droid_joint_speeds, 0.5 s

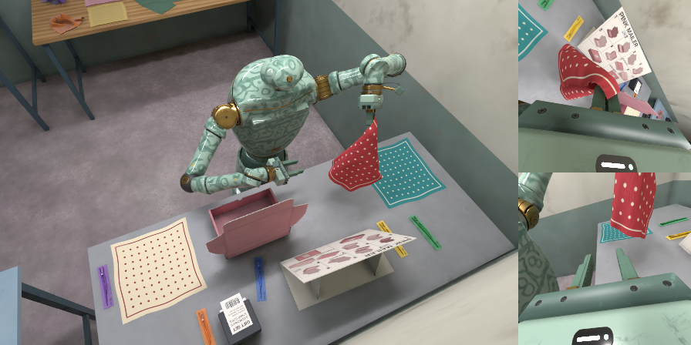R joints 59 49 -42 128 -82 52 -50, 425 -34 995, -1 98 -20, 100 1 0, 41. L joints 153 49 -89 108 133 -99 125, 513 177 1224, 65 -25 -72, 31 -78 54, 2. Torso joints 195. Base. Camera 1017 -471 2039, -50 22 -84, 39 92 1

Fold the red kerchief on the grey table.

[0.00, 0.00, 0.00, 0.00, 0.00, 0.00, 0.00, 0.63, -0.04, 0.13, 0.04, 0.07, -0.08, 0.26, 0.27, 1.00, 0.000, 0.000, 0.000, 0.000]
